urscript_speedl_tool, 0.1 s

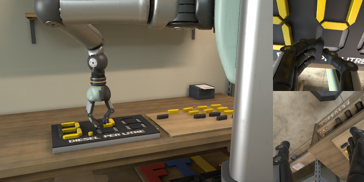R 586 148 951, 0 100 0, -96 0 29, 126, tips 0 -75 145, 23 74 147, 0 74 147, -23 74 147. L -148 349 986, 0 100 -1, 94 1 33, 12, tips 0 16 144, 23 -12 146, 0 -13 147, -23 -14 146. Base. Camera 425, 0 23 97, 100 1 0

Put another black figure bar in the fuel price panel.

speedl(in_tool([0.000, 0.000, 0.000, 0.00, 0.00, 0.00]), a=5) # right
rq_move(0) # right
set_thumb([0.000, 0.000, 0.000]) # right
set_index([0.000, 0.000, 0.000]) # right
set_middle([0.000, 0.000, 0.000]) # right
set_ring([0.000, 0.000, 0.000]) # right
speedl(in_tool([0.032, -0.008, 0.015, 0.00, 0.00, 0.00]), a=5) # left
rq_move(255) # left
set_thumb([0.000, 0.000, 0.000]) # left
set_index([0.000, 0.000, 0.000]) # left
set_middle([0.000, 0.000, 0.000]) # left
set_ring([0.000, 0.000, 0.000]) # left
set_base([0.000, 0.000, 0.00])
